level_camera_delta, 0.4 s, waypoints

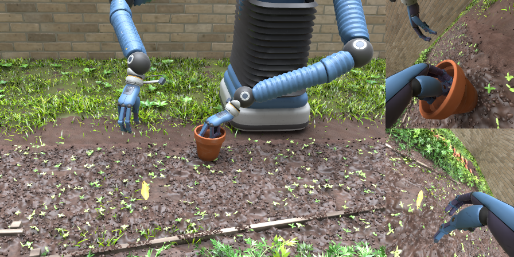R -215 632 1241, 0 100 0, -35 0 -94, 60, tips 15 4 143, 24 79 143, 6 79 142, -9 32 71. L 91 752 1327, -16 99 -7, 90 17 41, 22, tips 15 -26 145, 24 -59 142, 7 -67 142, -9 -36 57. Camera 896, 1 46 89, 100 -2 0

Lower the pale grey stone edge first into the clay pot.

R500500500500500500501t500500500i500500500m500499500r500500500 L499514501500500500485t501485499i499509497m500508498r500500500
